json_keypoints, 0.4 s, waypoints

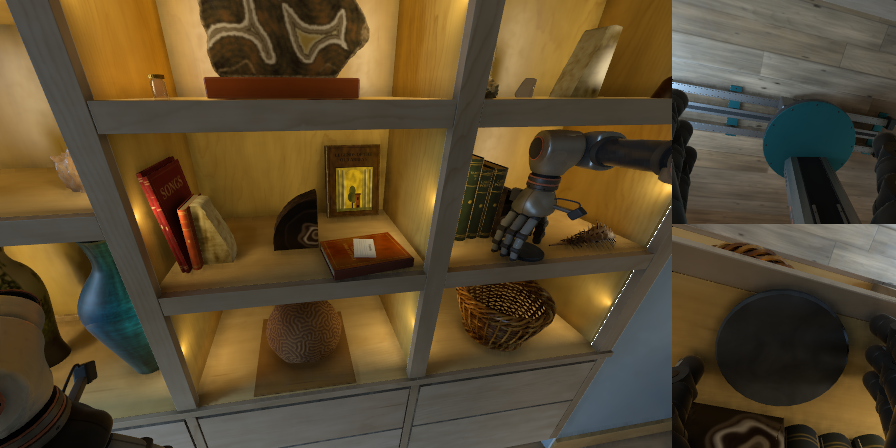R 582 -632 950, -1 1 -100, -20 98 1, 118, tips 0 -69 145, 23 67 147, 0 67 147, -23 67 146. L 384 213 837, 5 -9 -99, 1 -100 9, 126, tips 0 76 145, 23 -74 147, 0 -74 147, -23 -74 147. Base. Camera 139 -25 1290, 87 -24 -43, -27 -96 0
{"right": {"points": [582.6, -633.3, 1070.3, 595.8, -699.4, 949.5, 567.9, -564.5, 951.2], "thumb": [0.0, -68.7, 145.3], "index": [23.0, 66.8, 146.5], "middle": [0.0, 66.8, 146.6], "ring": [-23.0, 67.3, 146.4]}, "left": {"points": [377.8, 224.0, 955.9, 384.5, 140.0, 843.4, 383.3, 285.5, 829.7], "thumb": [0.0, 75.7, 144.9], "index": [23.0, -74.1, 146.5], "middle": [0.0, -74.1, 146.5], "ring": [-23.0, -74.1, 146.5]}, "base": [0.0, 0.0, 0.000]}

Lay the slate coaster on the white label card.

{"right": {"points": [582.0, -633.1, 1061.4, 595.4, -699.5, 940.6, 567.4, -564.0, 942.2], "thumb": [0.0, -68.9, 145.3], "index": [23.0, 67.2, 146.4], "middle": [0.0, 67.1, 146.5], "ring": [-23.0, 67.2, 146.2]}, "left": {"points": [377.6, 224.0, 956.0, 384.3, 140.0, 843.5, 383.1, 285.5, 829.8]}, "base": [-0.1, -0.1, 0.000]}
